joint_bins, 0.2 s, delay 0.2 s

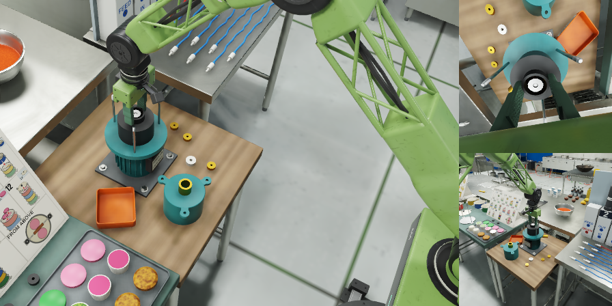R joints 0 46 94 0 41 0, 920 2 207, 0 0 -100, 0 100 0, 45. Torso joints 681. Base. Camera 417 723 1190, 19 -59 -78, -88 -45 12

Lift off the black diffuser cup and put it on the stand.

128 124 126 128 134 128 87 128 128 128 128
